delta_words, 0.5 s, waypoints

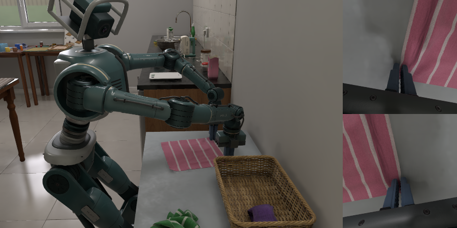R 224 621 1101, -4 100 5, 98 3 19, 7. L 188 622 1310, -4 100 -6, -98 -5 -19, 5. Base. Camera 1395, 0 36 93, 100 1 0

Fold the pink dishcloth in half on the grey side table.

R left 4 near 1 tipleft 1 close 1 L left 3 tipleft 1 close 5 B500500500
